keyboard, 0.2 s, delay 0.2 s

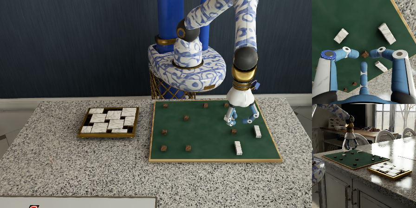R 263 640 799, 1 100 0, 17 -1 -99, 28, tips 0 -22 133, 19 11 133, -19 11 133. Base. Camera 694, -3 56 82, 100 5 0

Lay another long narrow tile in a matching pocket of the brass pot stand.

> d21 f10 s1 e5
